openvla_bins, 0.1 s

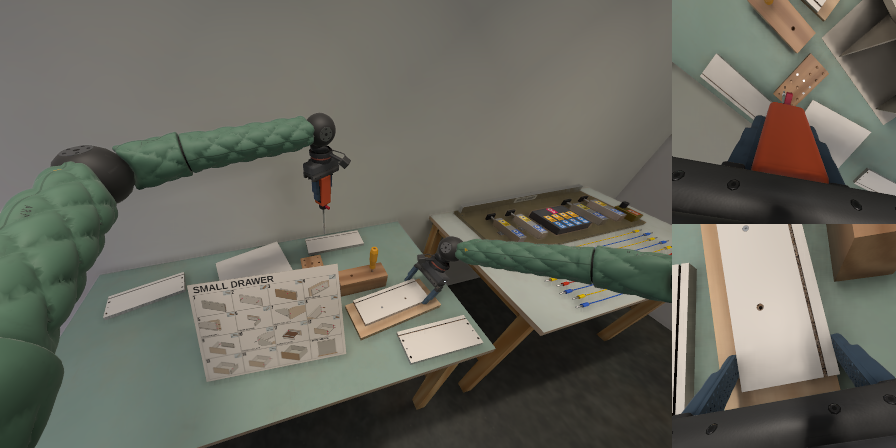R 308 252 907, -46 79 39, -37 -58 73, 100. L -45 -101 793, 0 78 63, -70 45 -55, 42. Base. Camera 801, 0 -78 -63

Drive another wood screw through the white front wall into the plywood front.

128 128 128 128 128 128 208 143 127 117 128 128 128 74 128 128 128
